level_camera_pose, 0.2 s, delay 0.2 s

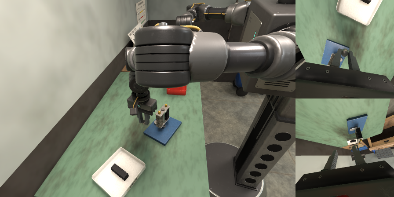R 80 404 768, -46 64 -62, 80 0 -60, 45. L -49 492 472, 0 100 0, -88 0 47, 22. Camera 640, -4 62 79, 100 7 0
R520601442454564438580500440045 L488623368500600500412500547022

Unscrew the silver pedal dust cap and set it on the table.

L481646362500600500451500587000
